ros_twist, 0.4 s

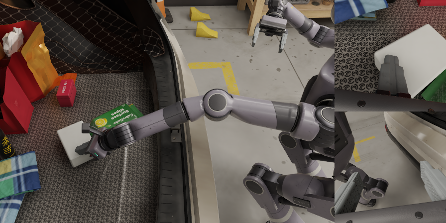R 380 -44 231, -37 85 -37, 91 41 6, 94. L 620 704 73, 67 44 -59, 53 -85 -3, 0. Camera 23 921 886, 46 -50 -74, -73 -68 0

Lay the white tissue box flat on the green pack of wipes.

right_twist: {linear: {x: 0.000, y: 0.000, z: 0.000}, angular: {x: 0.00, y: 0.00, z: 0.00}}
right_gripper: {position: 0.094}
left_twist: {linear: {x: 0.000, y: 0.000, z: -0.013}, angular: {x: 0.00, y: -0.01, z: 0.00}}
left_gripper: {position: 0.001}
